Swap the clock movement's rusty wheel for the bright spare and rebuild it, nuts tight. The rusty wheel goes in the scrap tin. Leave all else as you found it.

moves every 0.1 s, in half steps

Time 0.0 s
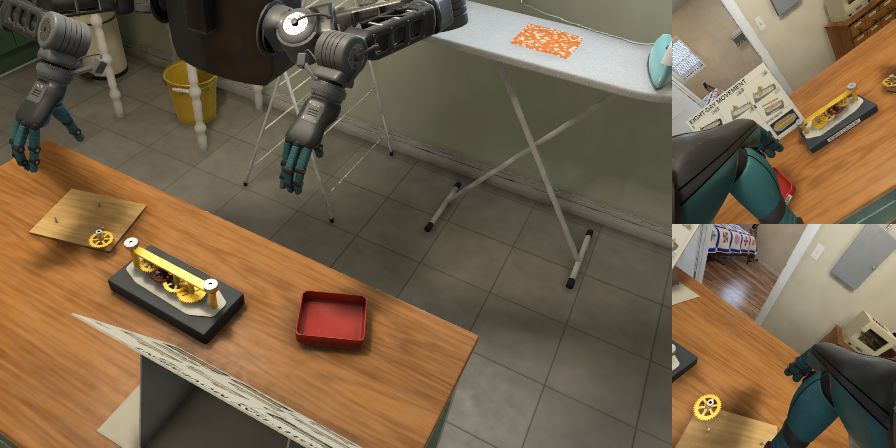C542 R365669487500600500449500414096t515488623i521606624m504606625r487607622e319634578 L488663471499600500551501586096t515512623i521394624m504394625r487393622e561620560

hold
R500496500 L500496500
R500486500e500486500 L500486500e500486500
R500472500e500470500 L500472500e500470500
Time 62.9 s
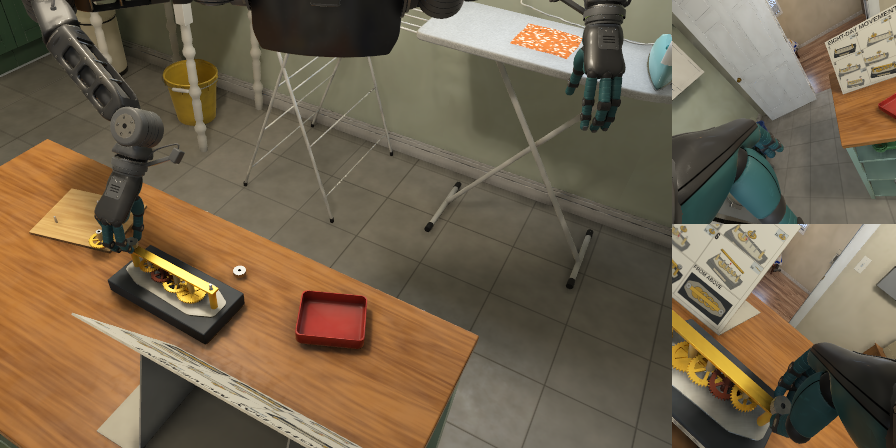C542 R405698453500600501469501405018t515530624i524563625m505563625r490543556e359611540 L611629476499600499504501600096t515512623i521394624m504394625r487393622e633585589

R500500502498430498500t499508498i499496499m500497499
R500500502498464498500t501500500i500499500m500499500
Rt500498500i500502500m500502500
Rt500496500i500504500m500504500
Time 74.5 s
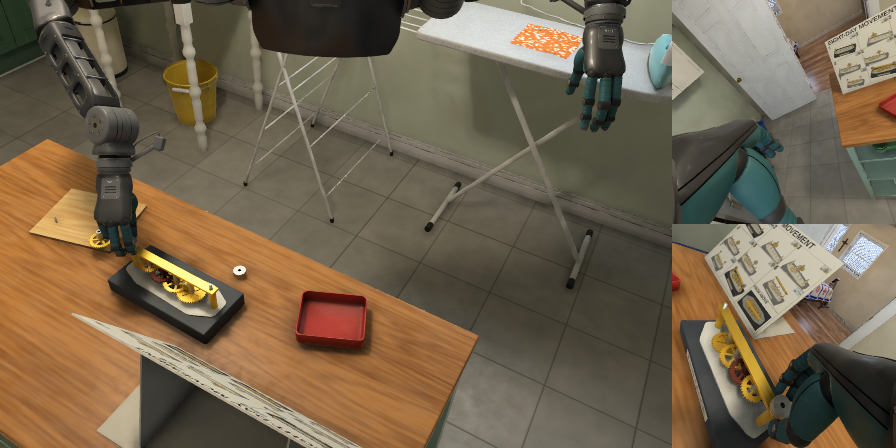C542 R405697453500600500504500400031t515524624i524570626m506570626r490541560e357612547 L611629476500600499504501600096t515512623i521394624m504394625r487393622e633586589

R500502500500542500500m501500500r500499505
R502502500500570500500r500499504
R502498498500594500500
R502500498500610500500
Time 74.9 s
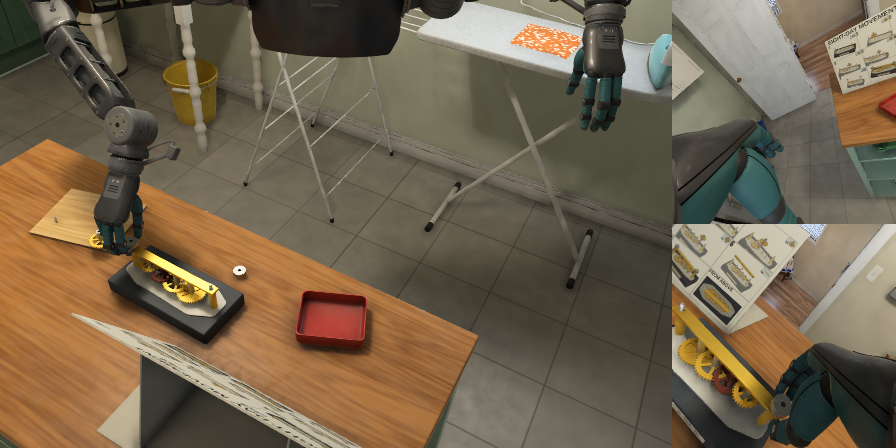C542 R405698454501600501460501408032t515524624i523570626m507570626r490540565e359613540 L611629476500600500504501600096t515512623i521394624m504394625r487393622e633586589

R502498498500614502500e542502404
R502500498500614502500
R500498498502614502500
R500500500502616500500
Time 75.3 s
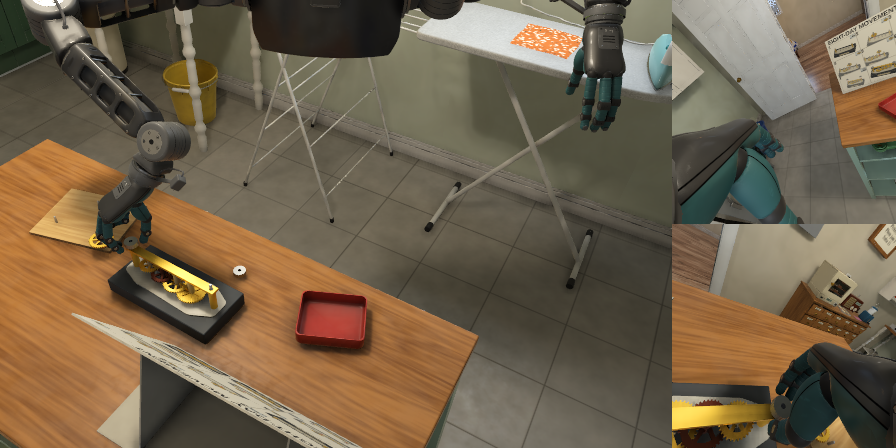C542 R405698453501600499406501465032t515524624i523570626m507570626r490540566e369615522 L611629476500600499504501600096t515512623i521394624m504394625r487393622e633586589

R502500498502616500500
R502500498502614500500e554520440
R502500500502614500500
R500500500502614500500e543494457
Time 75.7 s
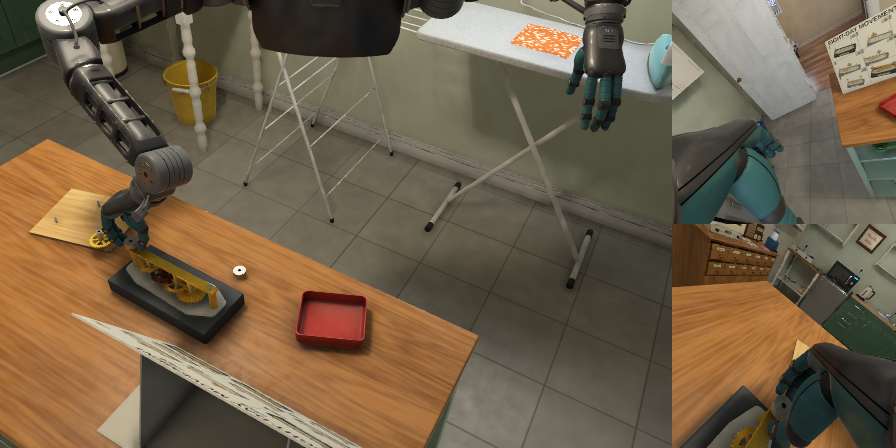C542 R405697453501600499410501544032t515524624i523570626m507570626r490540566e379619510 L611628476500600499504501600096t515512623i521394624m504394625r487393622e633586589

R500500500502614500500e537488464
R498496496500614500500
R498500500502614500500
R498500500500612500500
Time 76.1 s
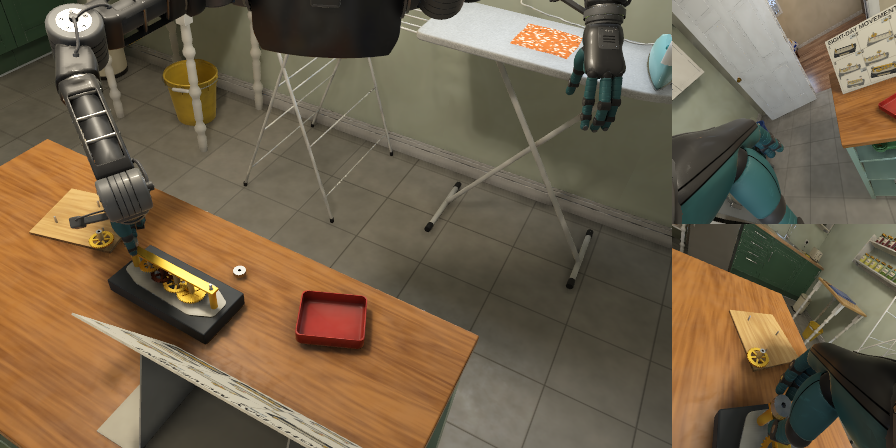C542 R405697453500600500471500596032t515524624i523570626m507570626r490540566e384620506 L611629476500600499504501600096t515512623i521394624m504394625r487393622e633586589

R500500500500612500500
R498500500500612500500
R496500502500614498500e461504536
R498500500500614498500
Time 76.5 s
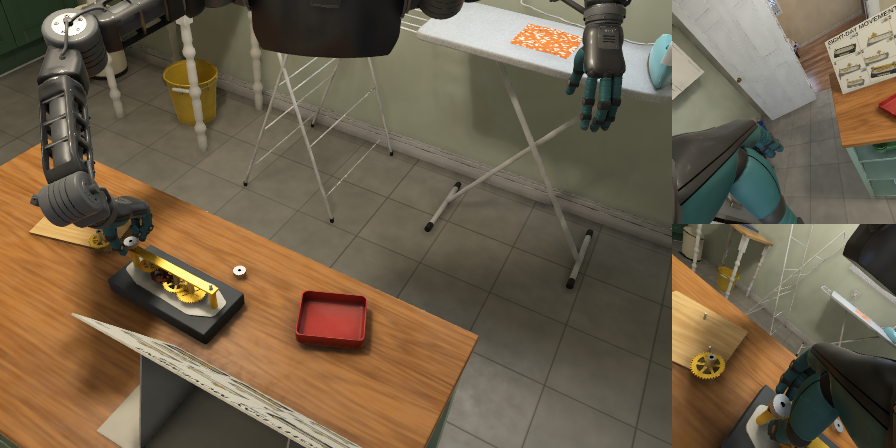C542 R405697453500600500549500587032t515524624i523570626m507570626r490540566e379623511 L611629476500600499504501600096t515512623i521394624m504394625r487393622e633586589

R498500502500614500500
R498502502500606500500t500504501i500494500m500494500
R498500502498590500500
R500500502498566498500t500505500i500494500m500494500
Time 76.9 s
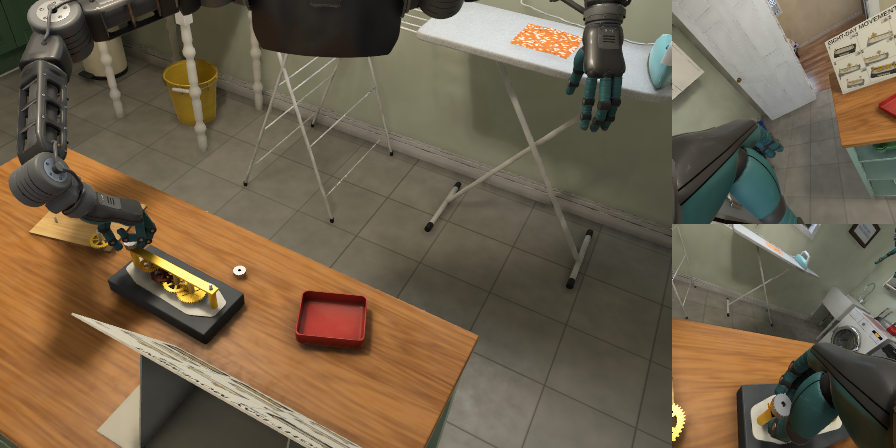C542 R404697453500600501595500531025t515526625i524566626m507566626r490540566e368623524 L611629476499600499504501600096t515512623i521394624m504394625r487393622e633586589

R500498502498538498500t500502499i500498499m500499499
R500500500498502500500t500506498i500497498m499497498
R500500498498462500500t501512497i499494498m499494497r500501498
R500500498500428500500t502517495i499490498m499490497r500500497
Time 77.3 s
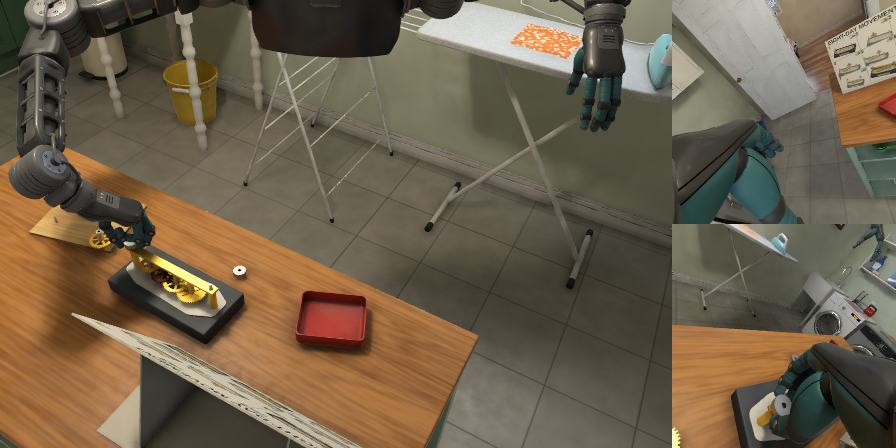C542 R405697453500600500597500526020t515530624i524564625m506565625r490540565e367623525 L611629476500600499504501600096t515512623i521394624m504394625r487393622e633586589

R500498498500404500500m500491497r500500497
R500500498500390502500t500516495i498490497r500500497
R500500498500384502500m500492497r500500497
R500500498500382502500r500500497
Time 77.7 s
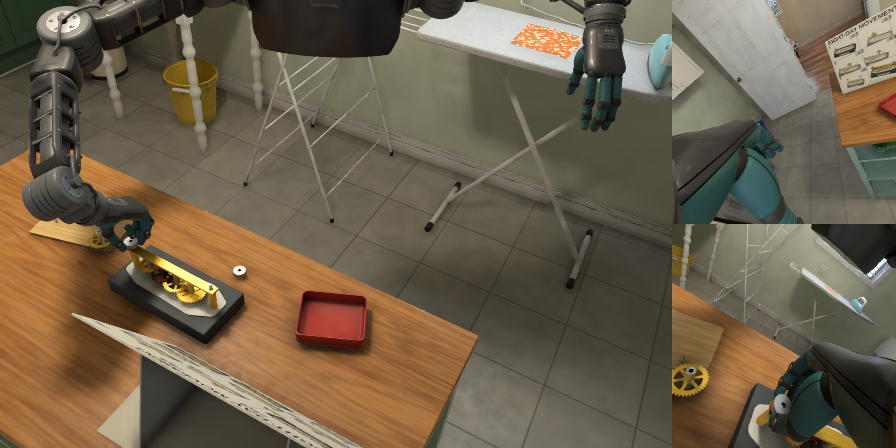C542 R405697453500600500555500583018t517531624i524563625m506563625r490540561e378624512 L611629476500600500504501600096t515512623i521394624m504394625r487393622e633586589

R500498498500382502500t499516495r500501497
R500498500500384502500
R502500500500384502500r500501498e514474484
R500500500500384502500e505458489
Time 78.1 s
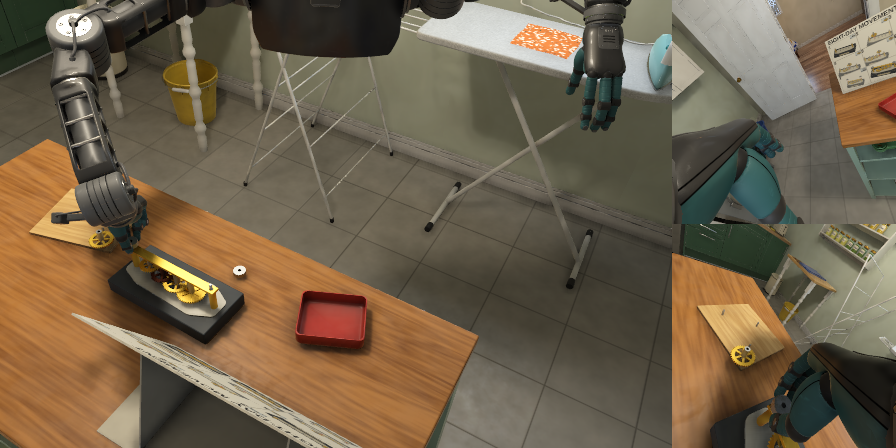C542 R405697453500600500477500597018t516530624i523563625m506563625r490541558e384621506 L611629476500600500504501600096t515512623i521394624m504394625r487393622e633586589

R500500500500384502500t499516495r500501498 Le498496502
R500500500500384500500
R500500500500384500500
R500500502500386502500
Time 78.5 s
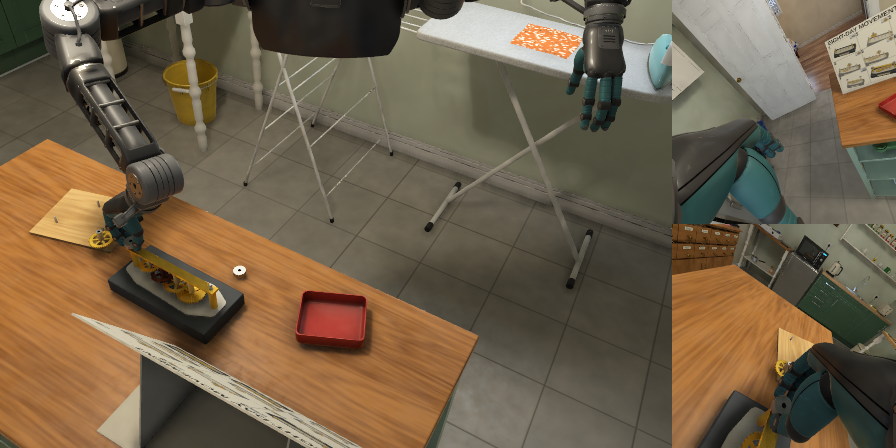C542 R405697453501600500413501549018t515530624i523563625m506563625r490542556e381614508 L611629476500600499504501600096t515512623i521394624m504394625r487393622e633585589

R500500502500386502500
R500500502500386500500
R498500502500386500500
R498500502500386500500
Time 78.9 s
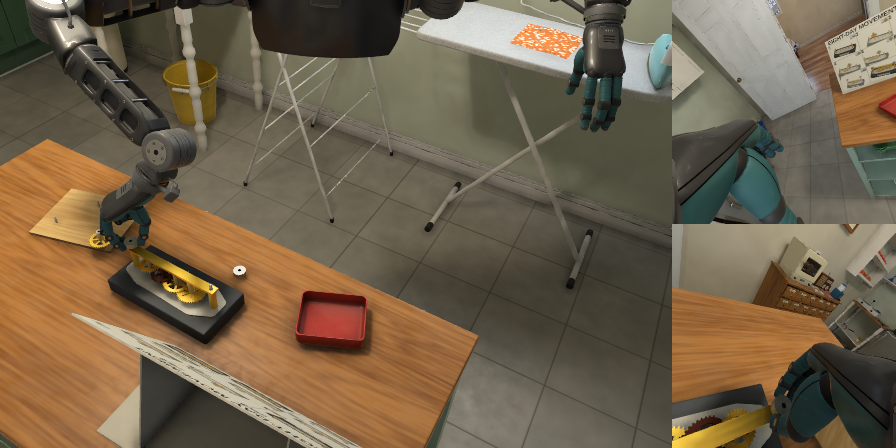C542 R405697453500600500405500470018t515530624i523563625m506563625r490542556e371610519 L611629476499600499504501600096t515512623i521394624m504394625r487393622e633585589

R498500502500386500500t499517495r500501500
R498500502500386498500
R498500502500386498500
R498500502498394498500
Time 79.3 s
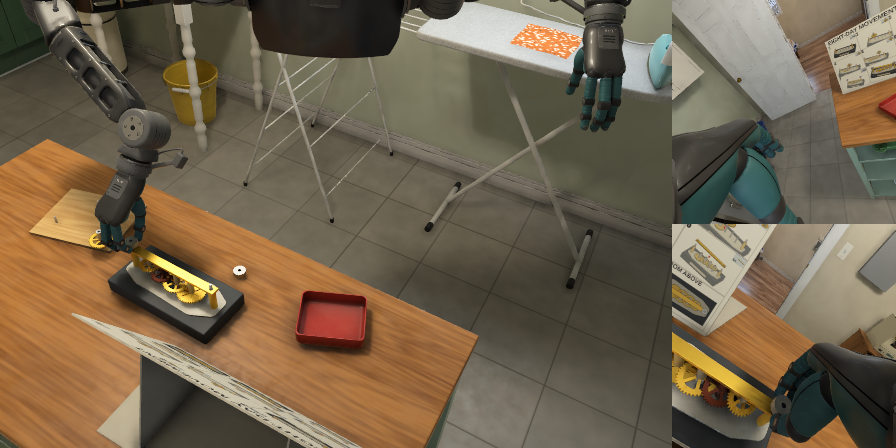C542 R405697453500600501457501410018t515530624i523563625m506563625r490543556e360610537 L611629476499600499504501600096t515512623i521394624m504394625r487393622e633585589

R498500502498408498500e478512568
R496500500498434498500t499509497i499495498m500495498
R496500500500466500500t500501500i500499500m500499500
R496500500500488500500t500498500i500502500m500502500
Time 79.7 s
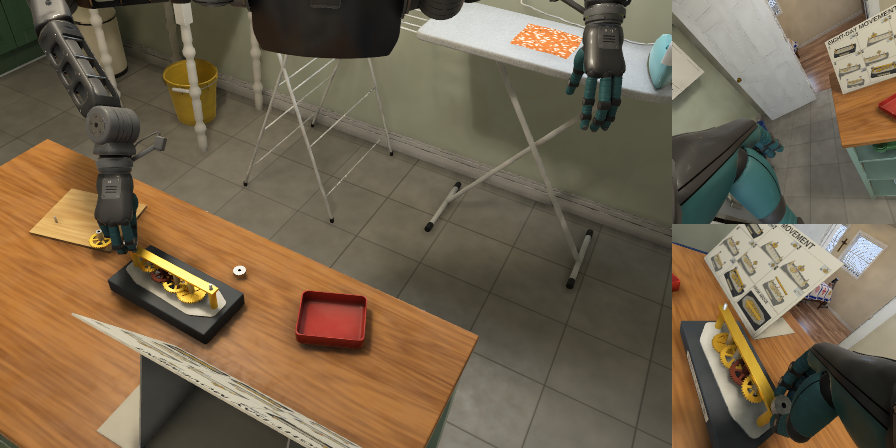C542 R405697453500600500505500400019t515530624i523564625m506564625r490543556e357611547 L611629476500600499504501600096t515512623i521394624m504394625r487393622e633586589

Rt500496500i500504500m500504500
R498500500t500495500i500505500m500506500r500499502
Ri500505500r500499505
Ri500502500r500499505
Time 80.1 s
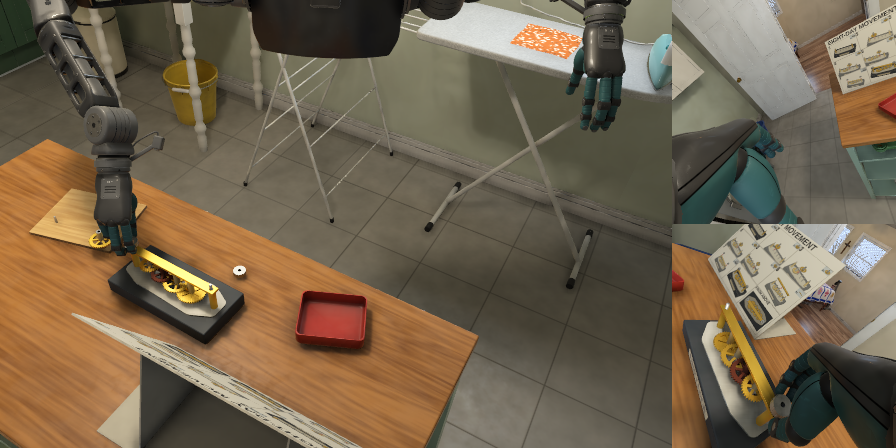C542 R405697453500600500506500400030t515525624i524569625m506570626r490542558e357611547 L611629476500600499504501600096t515512623i521394624m504394625r487393622e633586589

R500502500500514498500m501500500r500499505
R502502500500542498500r500499505
R502500500500572500500r500498504
R504498498500594500500
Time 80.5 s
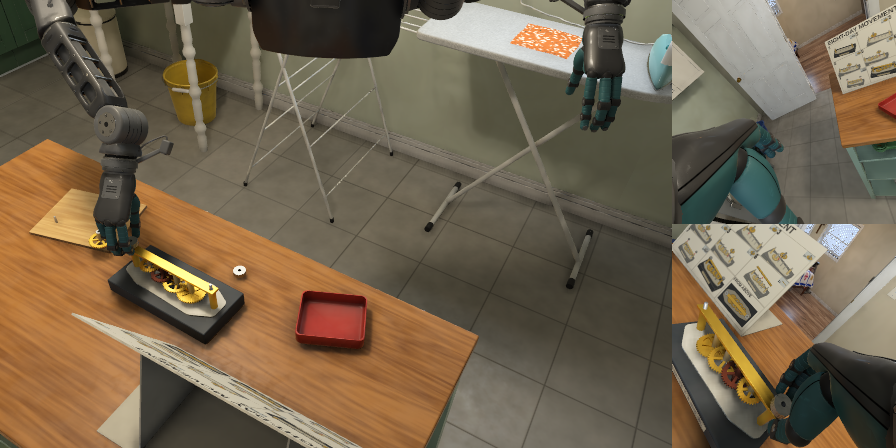C542 R405698454501600501479501402031t515524624i524570625m507570625r490541565e358612544 L611629476500600499504501600096t515512623i521394624m504394625r487393622e633586589

R502500498500608500500
R502500498502614502500r500500501
R500500498502614502500
R500500498502614502500e555510410
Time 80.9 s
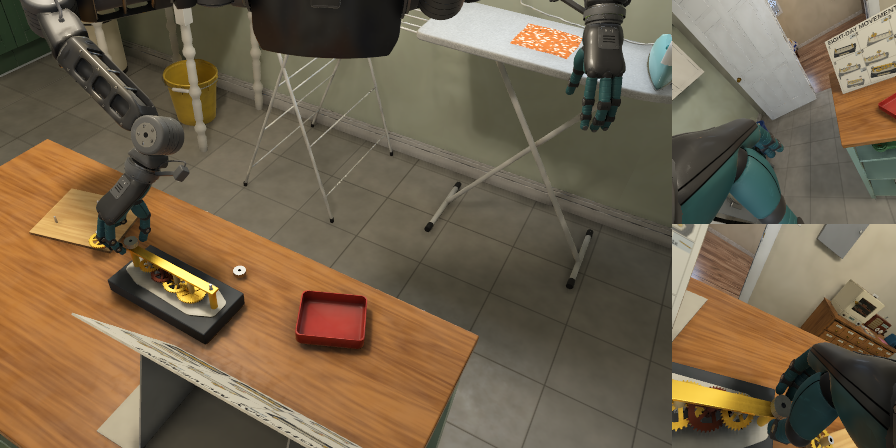C542 R405697453501600500416501445031t515524624i524570625m507570625r490540566e366613526 L611629476500600500504501600096t515512623i521394624m504394625r487393622e633586589

R500500500502614502500
R502500500502614500500
R502502500502614500500e551518442
R500500500502614500500
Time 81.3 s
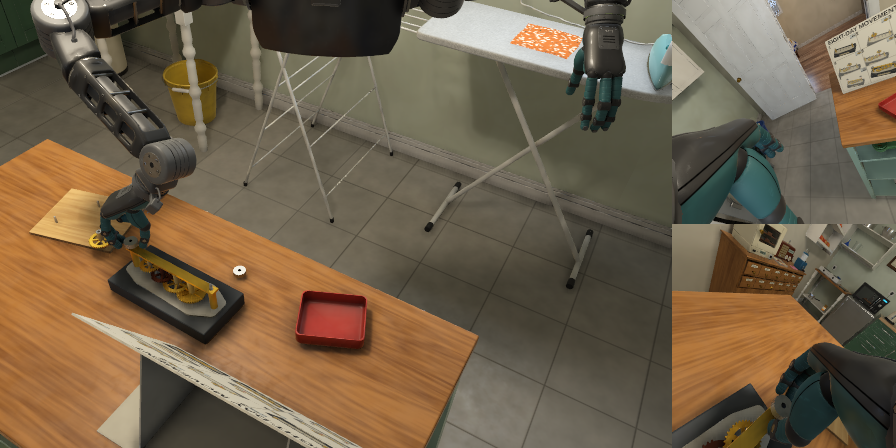C542 R405698453501600500403501523031t515524624i524570625m507570625r490540566e376617512 L611629476500600500504500600096t515512623i521394624m504394625r487393622e633585589

R500498498502614500500e543508457
R500500500502614500500e536498466
R500498498500614500500e527496475
R500498498500612500500
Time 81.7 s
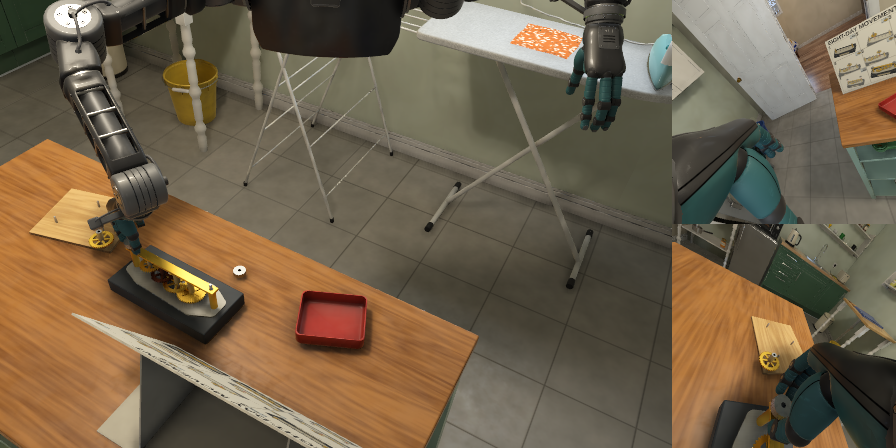C542 R405697453500600500450500587031t515524624i524570625m507570625r490540566e384617505 L611629476500600499504501600096t515512623i521394624m504394625r487393622e633585589

R498500500500612500500
R498502500500612500500
R498500500500614500500
R498500500500614498500
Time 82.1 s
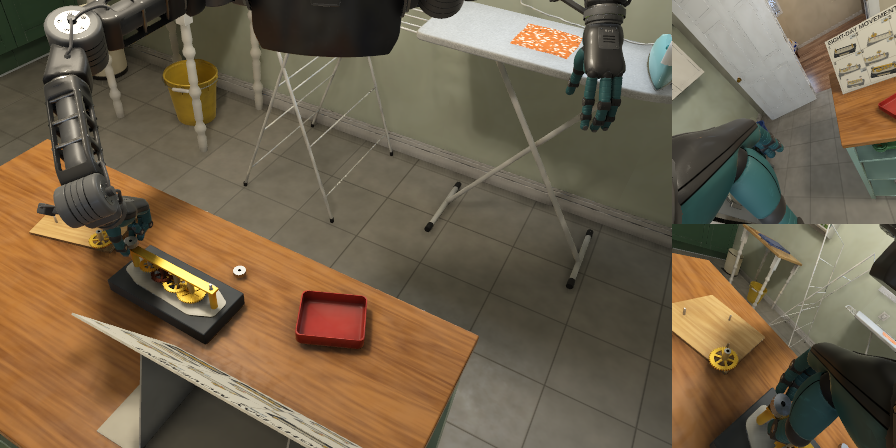C542 R405697453499600500528500596031t515524624i524570625m507570625r490540566e382621508 L611629476500600499504501600096t515512623i521394624m504394625r487393622e633585589

R498500502500612498500
R498500502500612498500
R498500502500606500500t500505500i500495500m500495500
R498500502500592500500
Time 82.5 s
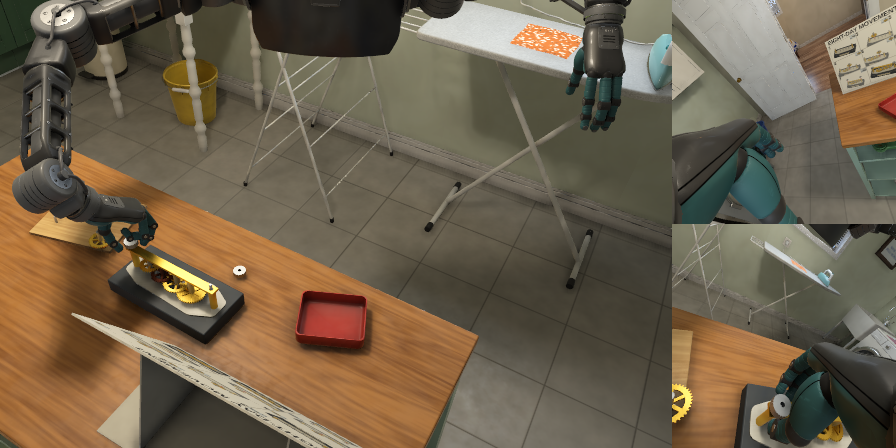C542 R405697453500600501588500547029t515525624i524569625m507568626r490540566e371622520 L611629476499600499504501600096t515512623i521394624m504394625r487393622e633585589

R500500502498566500500t500505500i500495500m500494500
R500500500498536500500t500504500i500496500m500499500
R500500500498500500500t500505498i500498499m500497498r500500499
R500500500498460500500t501511496i499495498m499494497r500500497
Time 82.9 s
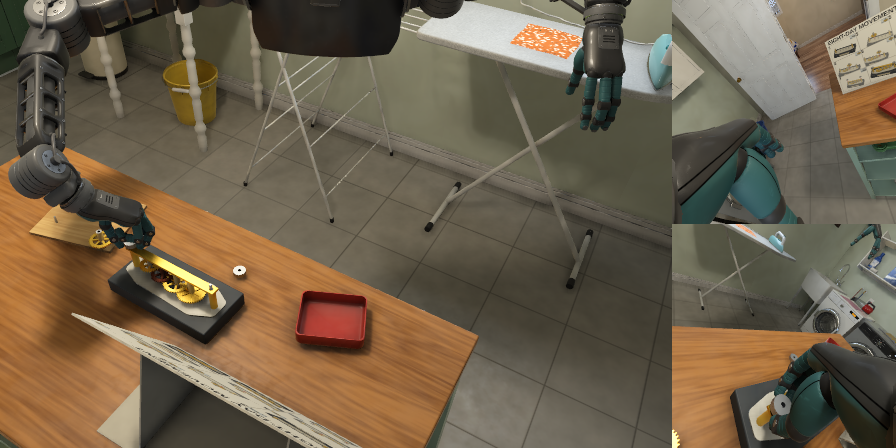C542 R405697453500600501598500520021t515529624i524565626m507565626r490540566e367622526 L611629476500600499504501600096t515512623i521394624m504394625r487393622e633585589

R500500498498424500500t502517494i499492497m499491496
R502500498500396500500t501516495r500500497
R502498498500380500500i499492498r500500497
R502498498500374502500r500500497e558490435
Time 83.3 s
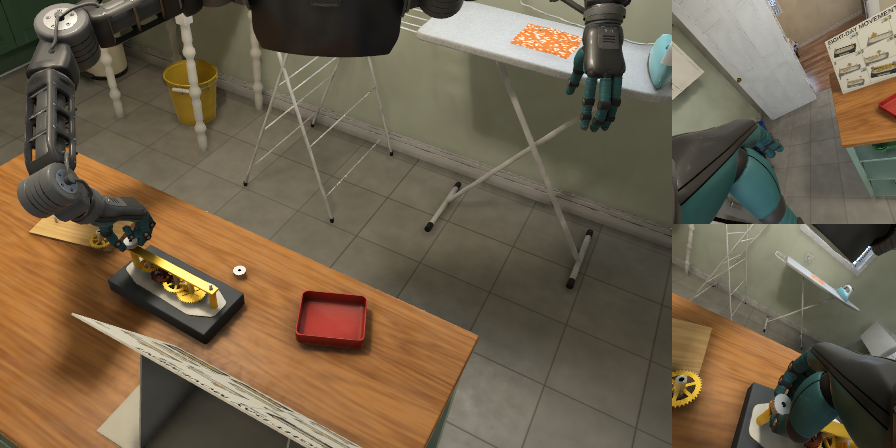C542 R405697453501600500565500576018t516531623i524564625m506563625r490540562e376624514 L611629476500600499504501600096t515512623i521394624m504394625r487393622e633585589

R502498500500374502500r500500497
R502498500500374502500m500493498r500500497
R500500500502374502500
R500500500500374502500r500501498
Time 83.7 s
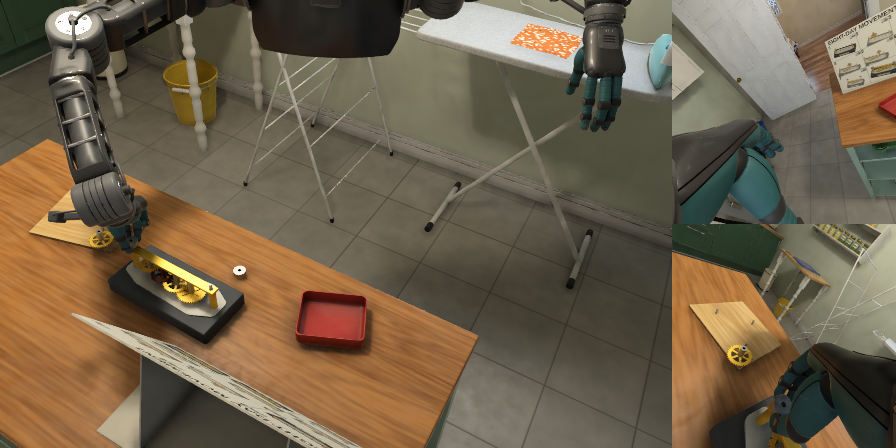C542 R405697453501600500482500598018t516531624i524564625m506563625r490540558e384621506 L611629476500600499504501600096t515512623i521394624m504394625r487393622e633585589

R500500500500376502500
R500498500500376502500e482466512
R500500500500376502500r500501499
R500500500500376500500
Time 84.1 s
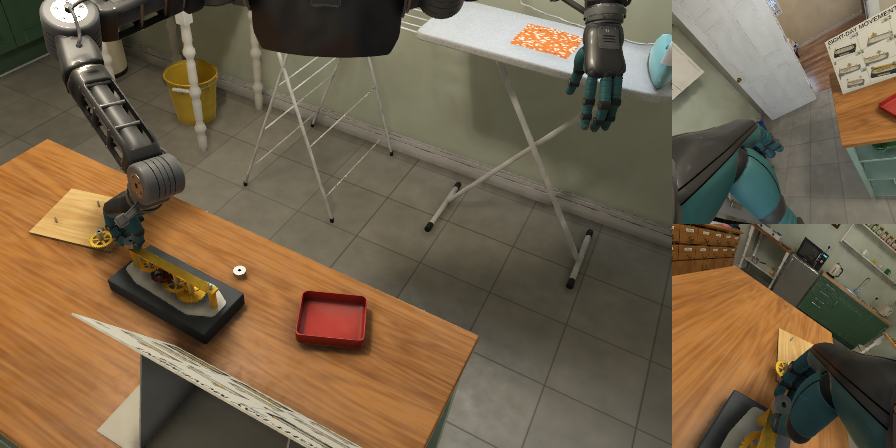C542 R405697453500600500412500548018t515531623i524564625m506564625r490541557e380615508 L611629476500600499504501600096t515512623i521394624m504394625r487393622e633585589

R498500502500376500500
R498500502500376500500r499501499
R498500502500378500500
R498500500498378500500e441484588
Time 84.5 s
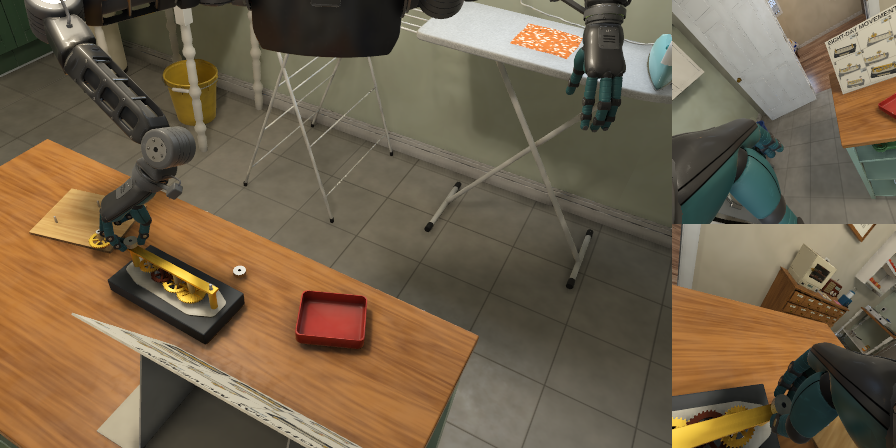C542 R405697453500600501407500462018t515531624i524563625m506563625r489543556e370611520 L611629476499600499504501600096t515512623i521394624m504394625r487393622e633585589

R498500500498378498500
R500498502500380498500e445508608
R498496502500386500500
R498496500498400500500e474516581
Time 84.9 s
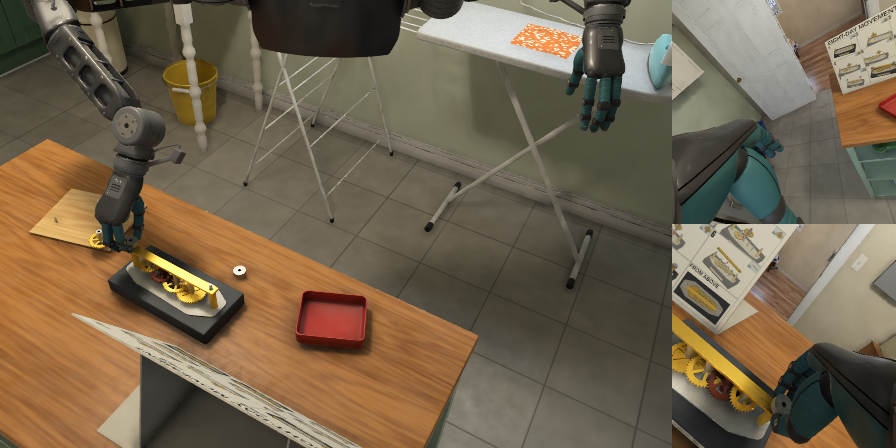C542 R405697454500600501467501405018t515531623i524564625m506564625r489543556e359611540 L611629476499600499504501600096t515512623i521394624m504394625r487393622e633585589

R498494498498426498500
R496496498498462498500
R498498498498488498500
R498500500
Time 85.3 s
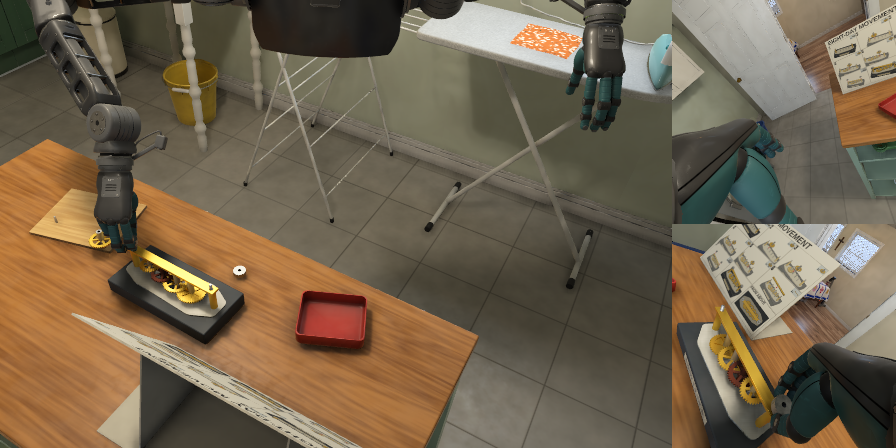C542 R405696453500600500501500400018t515531623i524564625m506564625r489543556e357612547 L611629476500600499504501600096t515512623i521394624m504394625r487393622e633585589

hold
hold
R504484502
R511470511502500500500
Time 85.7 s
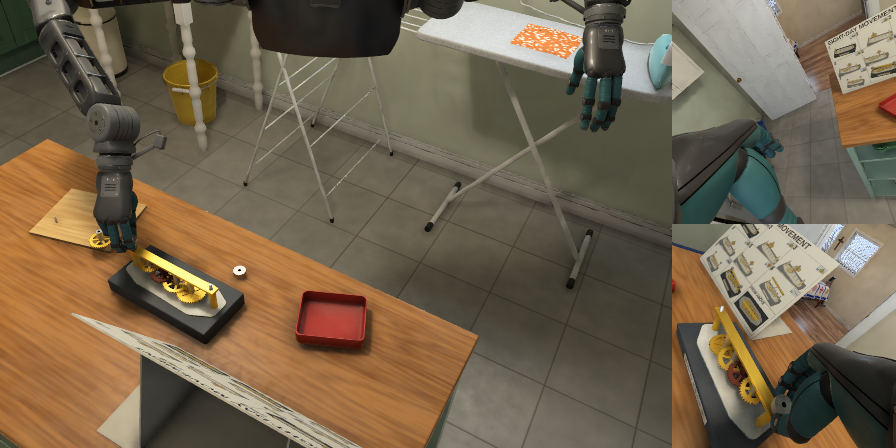C542 R405695454501600500501500400018t515531623i524564625m506564625r489543556e357612548 L611629476500600499504501600096t515512623i521394624m504394625r487393622e633585589

R534472534i498492498m500492497
R558488557
R574502573
R576512574
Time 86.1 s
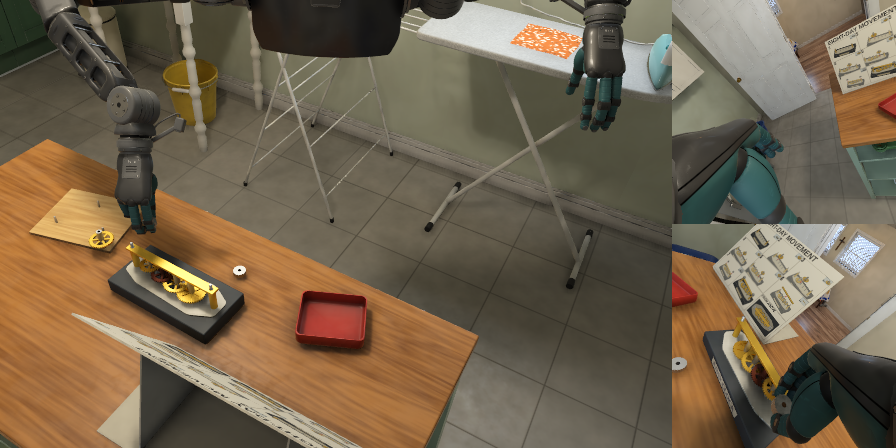C542 R415692464500600501501501400018t515531623i523564625m506564625r489543556e356612551 L611629476500600499504501600096t515512623i521394624m504394625r487393622e633585589

R565530562
R549550546
R529564528
R512568514
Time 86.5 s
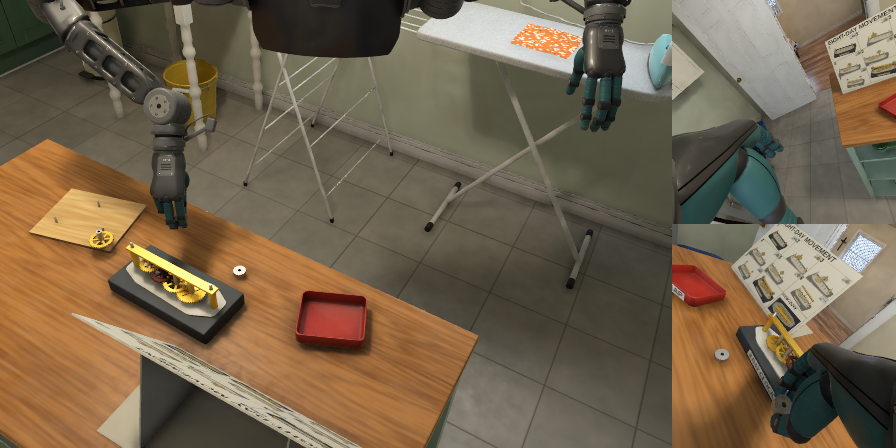C542 R426701474500600501501501400018t515531623i523564625m506564625r489543556e357615547 L611629476500600499504501600096t515512623i521394624m504394625r487393622e633585589

R503568504
R500564500
R500548500
R500532500e503518494
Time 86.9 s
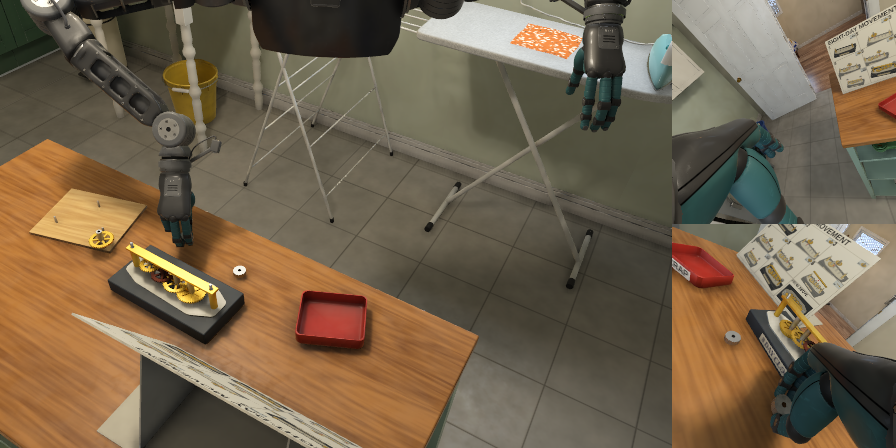C542 R426714474500600501501501400018t515531623i523564625m506564625r489543556e359619541 L611629476500600499504501600096t515512623i521394624m504394625r487393622e633585589

R502522498500500498500e501530508
R502520500e499542522
R504516500e501550528
R504514500e502552531
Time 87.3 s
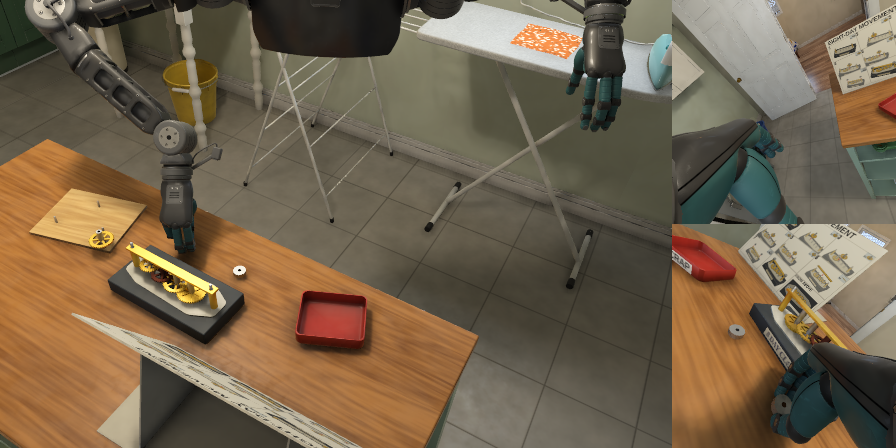C542 R427718474501600501501501400018t515531623i523564625m506564625r489543556e359626545 L611629476500600499504501600096t515512623i521394624m504394625r487393622e633585589

R502512500e502548532
R494510501t501509498i499495498m500495498e502538532
Rt500502500i500499500m500499500e502520520
R496500500t500498500i500502500m500502500
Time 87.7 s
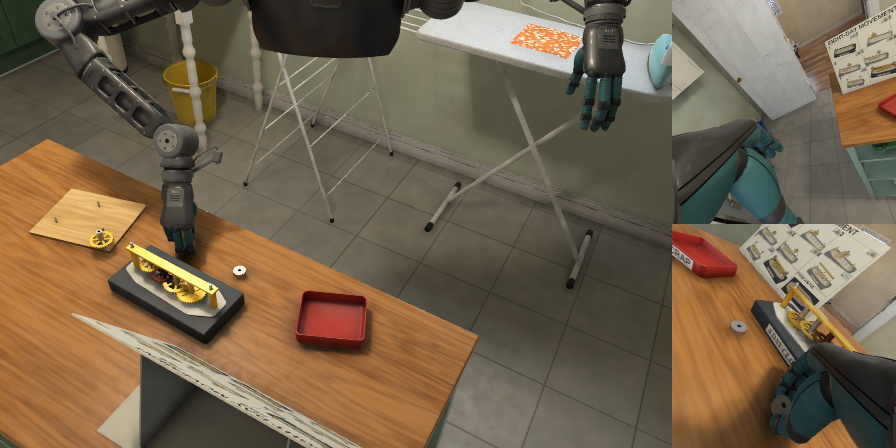C542 R426720474501600501501501400019t515529624i523564625m506564625r489543556e360634550 L611629476500600499504501600096t515512623i521394624m504394625r487393622e633585589

Rt500497499i500504500m500504500
Rt500495500i500507500m500507500r500499502
Rt500494500m500508500r500499505
Rt500496501m500505500r501497506
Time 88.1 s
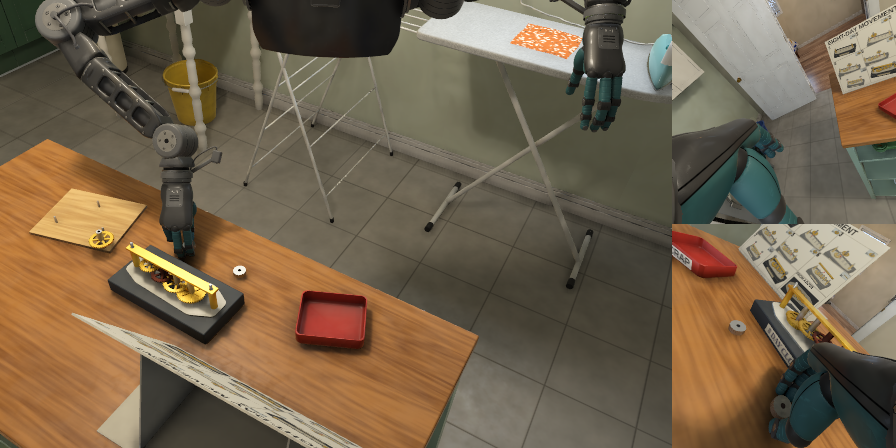C542 R426720474501600501501501400031t515524624i523570625m506570625r489542558e360634551 L611629476500600499504501600096t515512623i521394624m504394625r487393622e633585589

R500492500r501498506
R500474500m500499500r500499505
R500456500
R500442500r500500502
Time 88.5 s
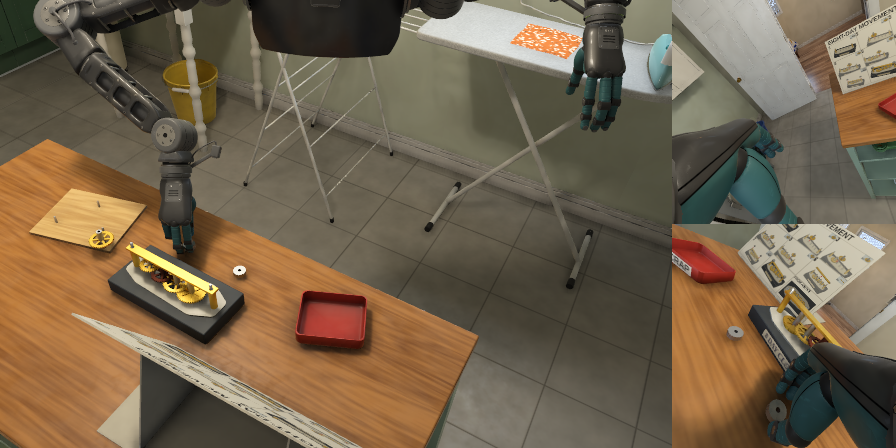C542 R426715474501600501501501400034t514522624i523571625m506572625r490540565e359632551 L611629476500600499504501600096t515512623i521394624m504394625r487393622e633585589

R500432498500502502500
R501428494500504502500
R500428482500508500500
R501430460500518500500
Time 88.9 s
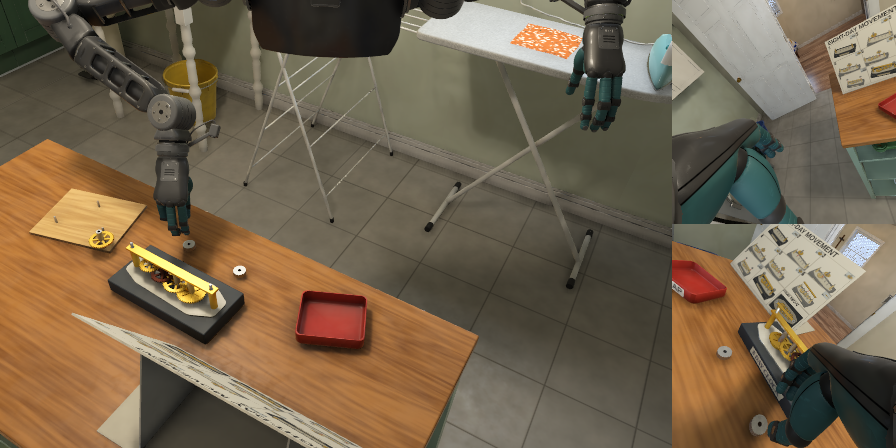C542 R426701473500600501498501400034t514522624i523571625m506571625r490540566e358627552 L611629476500600499504501600096t515512623i521394624m504394625r487393622e633585589

R500438436500530500500t501503500i500499500
R503456410500542500500t501510498i500495499m500496499r500501499
R501476395500548500500t501504500i500498500m500499500r500501500
R503486394500550500500t500498500m500499500r500500501
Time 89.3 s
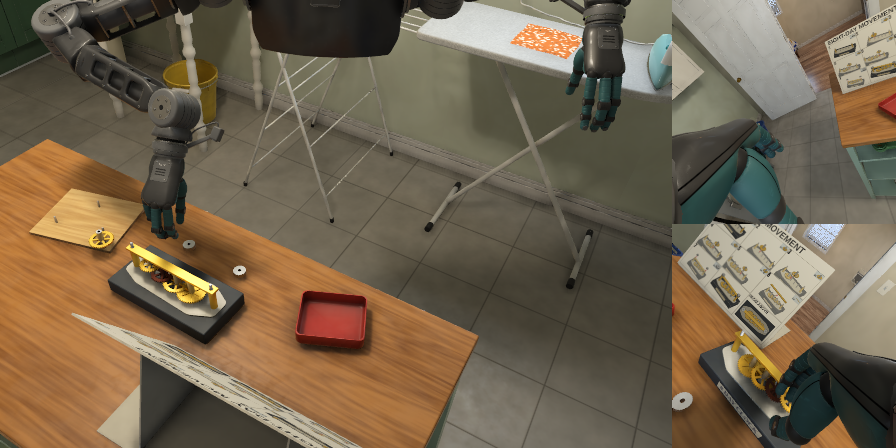C542 R426691456501600501472501404025t515529624i523568625m506569625r490541565e363634539 L611629476500600499504501600096t515512623i521394624m504394625r487393622e633585589

R501492405500544502500
R500496430500534502500
R500498454500522502500
R500498480
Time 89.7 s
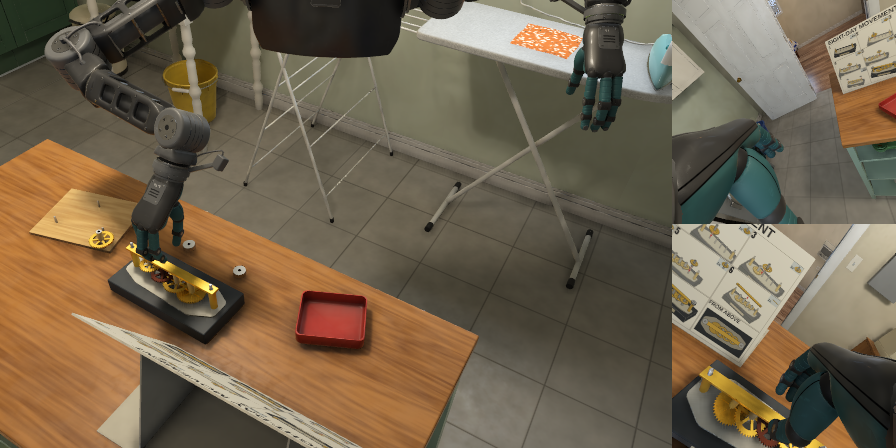C542 R426690441501600501449501414030t515524624i523569625m506569625r490540566e373640525 L611629476500600499504501600096t515512623i521394624m504394625r487393622e633585589

hold
R500500502498500500500
hold
hold
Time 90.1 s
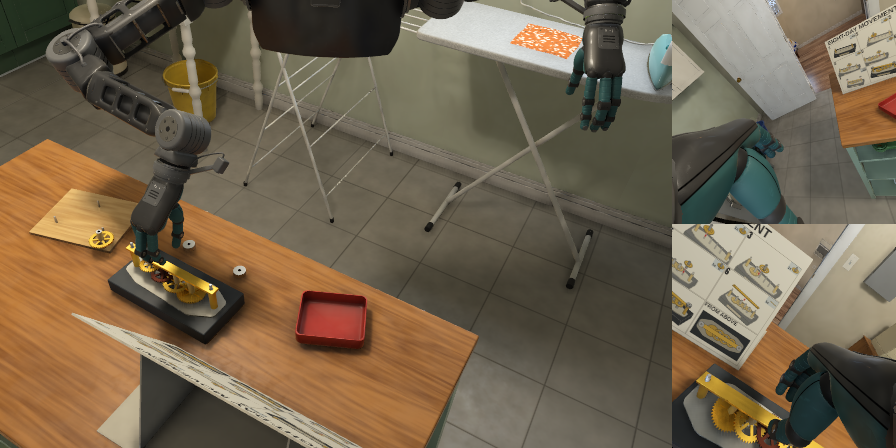C542 R426690440500600500448500415030t515524624i523569625m506569625r490540566e373640525 L611629476500600499504501600096t515512623i521394624m504394625r487393622e633585589

R500518498496500503500t500501500i500499500
R498534498491500505500t500506499i500497499m500498499r500500499
R500544500491500505500t500502500i500499500m500499500
R498540502494500503500t501507499i500497500m500497500r500500498
